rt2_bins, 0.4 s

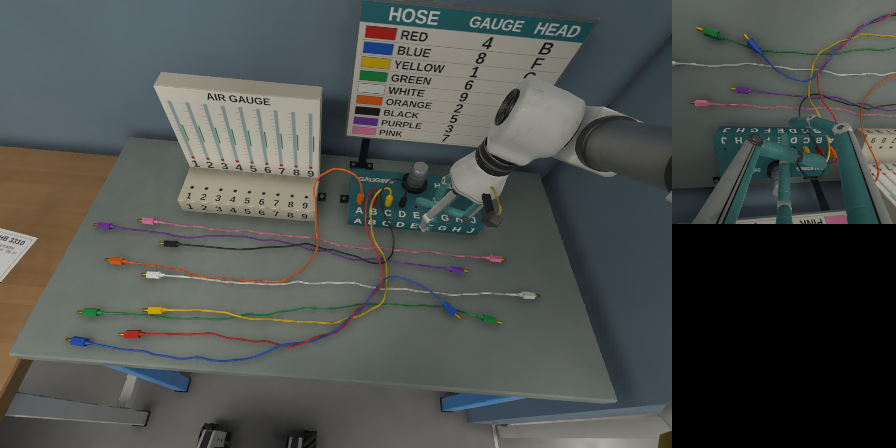R 611 -397 135, 7 11 -99, 43 90 13, 43, tips 0 53 154, 13 8 199, -13 8 200. Base. Camera 236 -191 692, 54 -1 -84, 7 -100 6

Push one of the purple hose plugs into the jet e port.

0 98 113 92 46 166 170 192 128 128 128 128 128 128 128 128 128 128 128 128
